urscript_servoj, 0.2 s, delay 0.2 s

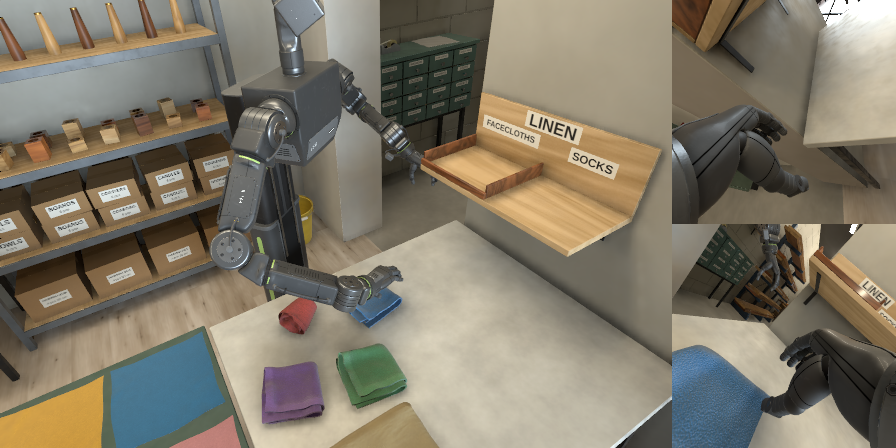R joints -3 50 -27 93 120 -47 -96, 384 -198 89, 15 45 -88, 28 84 47, 53, tips 12 7 105, 18 72 106, 3 72 105, -11 73 102, -24 75 92. L joints -30 58 -8 135 6 -53 54, 360 280 157, 13 0 -99, -99 1 -13, 60, tips 13 -3 104, 18 -76 105, 3 -75 105, -11 -76 102, -23 -77 91. Torso joints 830. Base. Camera 662 -978 907, -38 72 -58, 90 42 -8
servoj([-0.0459, 0.8687, -0.4676, 1.6197, 2.0896, -0.8238, -1.6724]) # right
rq_move(88) # right
set_thumb([0.012, 0.007, 0.105]) # right
set_index([0.018, 0.072, 0.106]) # right
set_middle([0.003, 0.072, 0.105]) # right
set_ring([-0.011, 0.073, 0.102]) # right
set_little([-0.024, 0.075, 0.092]) # right
servoj([-0.5316, 1.0061, -0.1440, 2.3569, 0.0960, -0.9236, 0.9465]) # left
rq_move(67) # left
set_thumb([0.013, -0.003, 0.104]) # left
set_index([0.018, -0.076, 0.105]) # left
set_middle([0.003, -0.075, 0.105]) # left
set_ring([-0.011, -0.076, 0.102]) # left
set_little([-0.023, -0.077, 0.091]) # left
set_torso([0.830])
set_base([0.000, 0.000, 0.0000])

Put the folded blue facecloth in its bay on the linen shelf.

servoj([-0.0157, 1.0395, -0.6632, 1.8499, 1.6909, -0.5651, -1.1750]) # right
rq_move(42) # right
set_thumb([0.012, 0.000, 0.105]) # right
set_index([0.018, 0.078, 0.106]) # right
set_middle([0.003, 0.079, 0.105]) # right
set_ring([-0.010, 0.079, 0.102]) # right
set_little([-0.023, 0.080, 0.090]) # right
rq_move(66) # left
set_thumb([0.013, -0.004, 0.104]) # left
set_index([0.018, -0.075, 0.105]) # left
set_ring([-0.011, -0.075, 0.102]) # left
